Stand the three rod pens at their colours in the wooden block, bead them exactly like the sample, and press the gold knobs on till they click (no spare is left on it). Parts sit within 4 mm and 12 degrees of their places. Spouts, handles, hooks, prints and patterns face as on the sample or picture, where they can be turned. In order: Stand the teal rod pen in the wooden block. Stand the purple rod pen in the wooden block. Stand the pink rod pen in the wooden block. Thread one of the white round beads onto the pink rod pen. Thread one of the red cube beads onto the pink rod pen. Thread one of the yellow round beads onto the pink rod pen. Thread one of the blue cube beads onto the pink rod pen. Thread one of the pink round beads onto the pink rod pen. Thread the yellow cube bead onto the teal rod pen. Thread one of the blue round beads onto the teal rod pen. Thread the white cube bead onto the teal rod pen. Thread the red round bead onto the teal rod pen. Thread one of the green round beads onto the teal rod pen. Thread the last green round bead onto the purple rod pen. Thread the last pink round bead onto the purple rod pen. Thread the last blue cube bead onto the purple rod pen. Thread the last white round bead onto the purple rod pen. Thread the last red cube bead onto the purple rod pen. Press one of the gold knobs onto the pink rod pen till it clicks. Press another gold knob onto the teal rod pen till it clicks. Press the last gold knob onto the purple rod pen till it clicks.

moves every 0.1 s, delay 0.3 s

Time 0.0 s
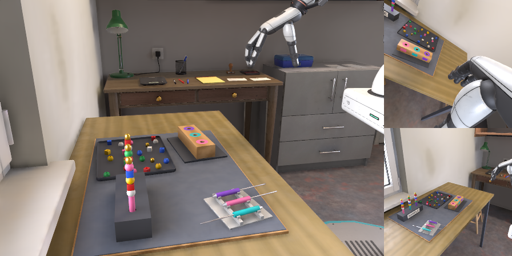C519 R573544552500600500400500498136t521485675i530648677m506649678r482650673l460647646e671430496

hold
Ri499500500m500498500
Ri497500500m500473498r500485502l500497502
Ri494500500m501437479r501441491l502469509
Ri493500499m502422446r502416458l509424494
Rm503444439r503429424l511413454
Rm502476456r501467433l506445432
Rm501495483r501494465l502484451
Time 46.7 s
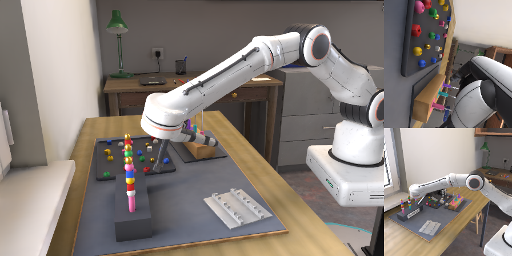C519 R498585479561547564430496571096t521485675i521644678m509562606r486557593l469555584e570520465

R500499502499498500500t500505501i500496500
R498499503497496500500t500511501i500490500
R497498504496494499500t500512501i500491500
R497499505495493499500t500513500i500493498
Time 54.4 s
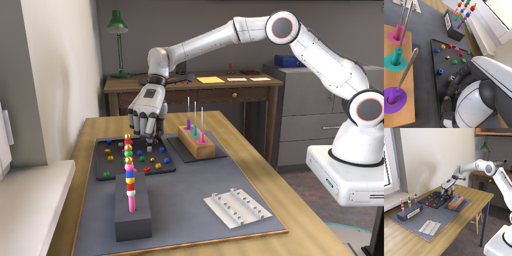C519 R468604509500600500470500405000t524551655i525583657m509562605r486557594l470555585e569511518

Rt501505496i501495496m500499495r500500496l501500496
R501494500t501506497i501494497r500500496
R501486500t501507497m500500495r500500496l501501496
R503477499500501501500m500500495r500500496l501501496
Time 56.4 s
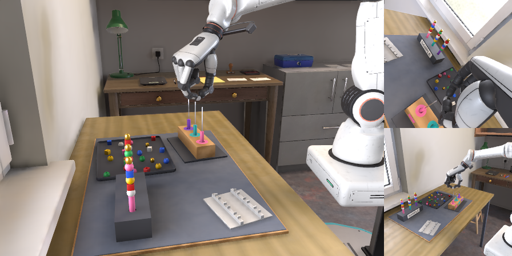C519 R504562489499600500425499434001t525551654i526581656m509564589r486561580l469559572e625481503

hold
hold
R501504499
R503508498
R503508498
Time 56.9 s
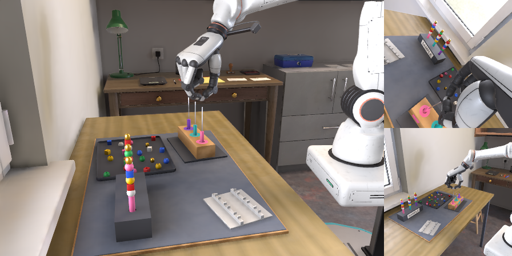C519 R506562488500600500424500435001t525551654i526581656m509564589r486561580l469559572e629480502

R502506499
R501506500
R500507500
R500509500
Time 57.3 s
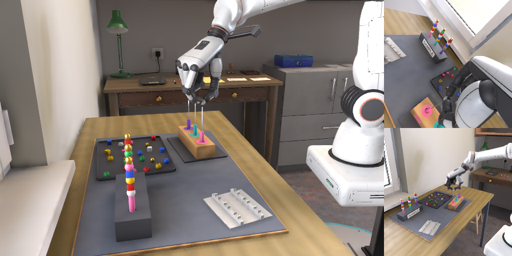C519 R506565487500600500424500435001t525551654i526581656m509564589r486561580l469559572e629480502

R501513500
R501518501
R501523501
R500527500
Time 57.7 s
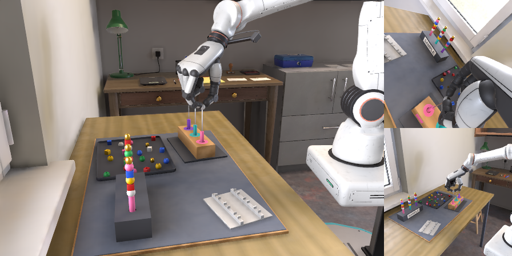C519 R506569487500600500424500435001t525551654i526581656m509564589r486561580l469559572e628481502

R500527500
R501521500
R501514500
R501507500
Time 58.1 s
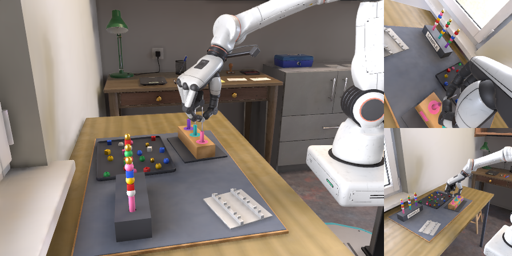C519 R506580487500600500424500435001t525551654i526581656m509564589r486561580l469559572e625481503

hold
hold
R501499501
Rt500505499i501495498
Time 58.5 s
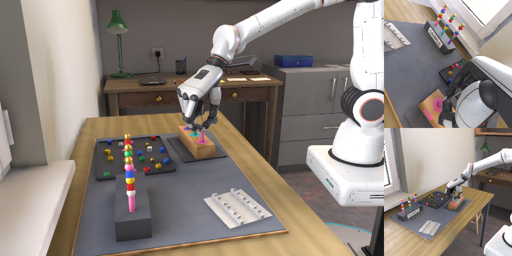C519 R506585487500600500424500435001t525551654i526581656m509564589r486561580l469559572e623481503

Rt500502499i500498499
R500500500t500499500i500501500
Rt500498500i500502500
R501499500t500497500i500503500
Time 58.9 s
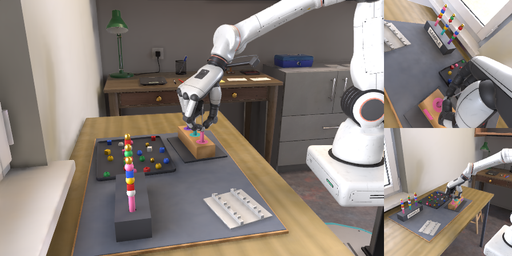C519 R506585487500600500424500435001t525551655i526581657m509564589r486561580l469559572e623481503

R501498500t500496500i499504500m500499505r500498503l501498503
R501496501t500498500m500499508r500496505l501497504
R501489501t500499500m500499508r500497509l501497508
R501481500i500501500m500500509r500499506
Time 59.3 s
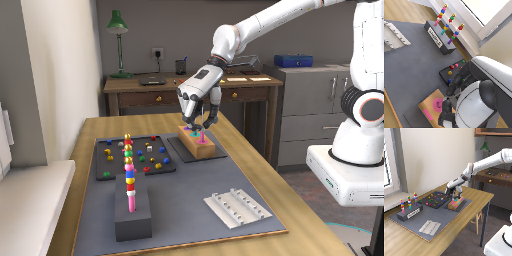C519 R506585487500600500424500435004t524548654i526584657m509564589r486561580l469559572e623481503

R501472500m500500503r500500504l501499505
R500464501m500500503r500500503
R498460502500501500500m499500503r500500503l500500503
R495464505500502499500r500500503l500500503
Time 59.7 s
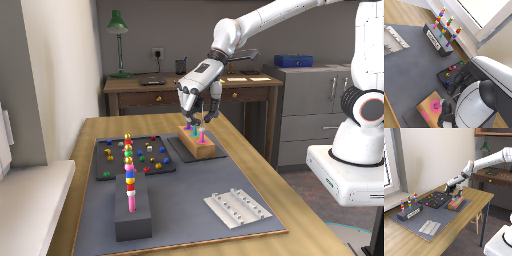C519 R506580487500600500424500435007t524547654i525587657m509563600r486558588l469556580e625481503

R482477515500507498500m500500503r500500503
R468493525500512498500m500500503l501500501
R461504530501514498500
R461508531501515498500
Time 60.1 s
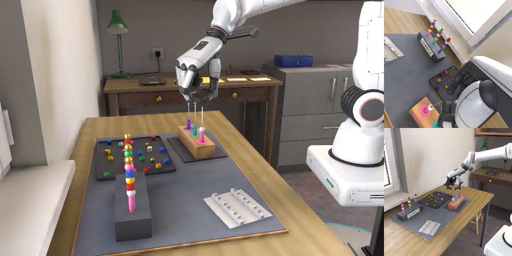C519 R504563488500600500422500437007t524547654i525587657m509562603r486558592l469555584e628481502

R463516528501516499500
R467525526501516500500
R472533523502516500500
R475537521502515500500
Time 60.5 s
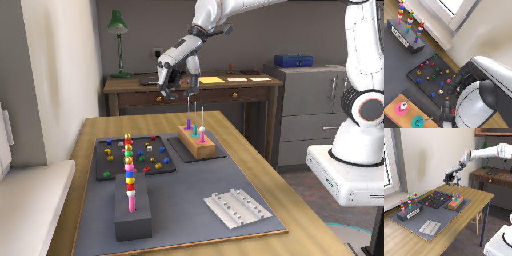C519 R488565501504600500411504455007t524547654i525587657m509562605r486558593l470555585e615483505

R476539518501515500500
R477539518501514500500
R479535516502513500500
R483530514502511500500
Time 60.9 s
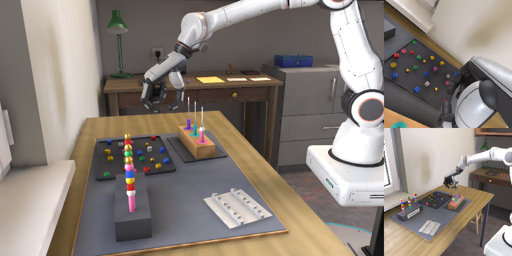C519 R475580511507600500403507477007t524547654i525587657m509562605r486558593l470555585e602487507

R488522510501508500500
R493514506501505501500
R497506503
hold
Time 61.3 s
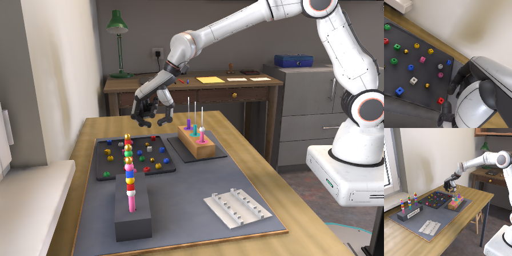C519 R467595517510600499401509495007t524547654i525587657m509562605r486558593l470555585e591492509

hold
hold
R501503498500501500500
R502508496
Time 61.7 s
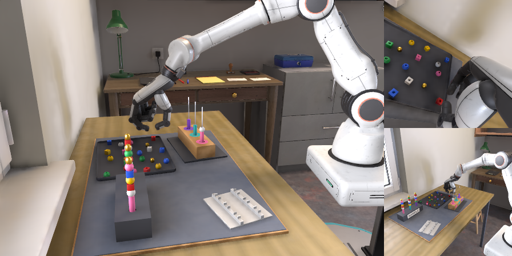C519 R465597519509600500400509498007t524547654i525587657m509562605r486558593l470555585e588494509

R502511496
R501511497501501500500
R501510499
R501508499
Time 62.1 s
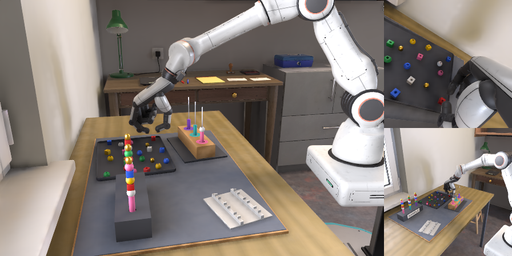C519 R466600517509600500400509499007t524547654i525587657m509562605r486558593l470555585e588494509

R501504500
R501501500
hold
hold
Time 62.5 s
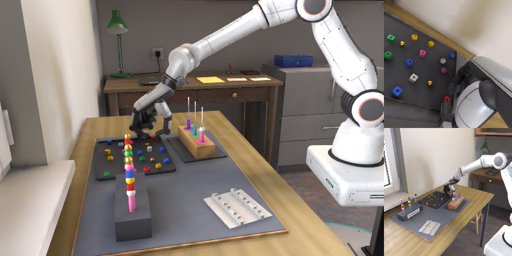C519 R465604517509600500400509500007t524547654i525587657m509562605r486558593l470555585e586495509

Rt500505500i500495500
hold
Ri501495500
Rt500503500i501494499
Ri500498499
Rt500500499i500498499
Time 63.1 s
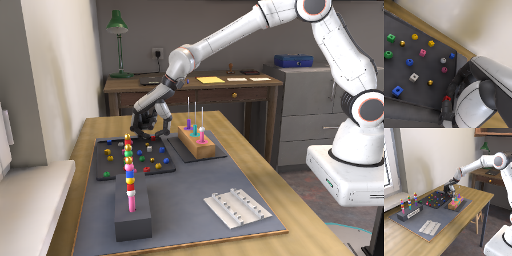C519 R466604517509600500400509500002t524550654i525584657m509562605r486558593l470555585e586495509

Rt501502498i501496498m500500496r500500497l500501497
Rt501505497i501494497r500500496l501500496
R501494500m500500495r500500496l501501496
R501485500t500507497i500494497m500500495r500500496l501501496
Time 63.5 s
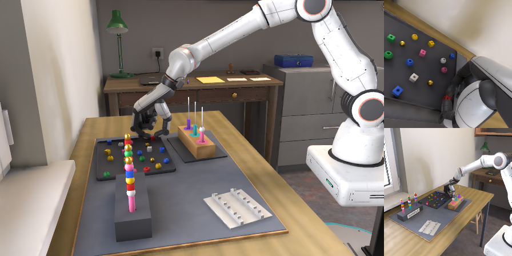C519 R466604517509600500400509500000t524551655i526582657m509562605r486558593l470555585e586495509

R503475498i501494497r500500496
R508470495500498500500m500500496r500501496l501501497
R515465490500496501500m500500496r500501496l500501497
R522460485499494501500m500500496r500501496l500501497
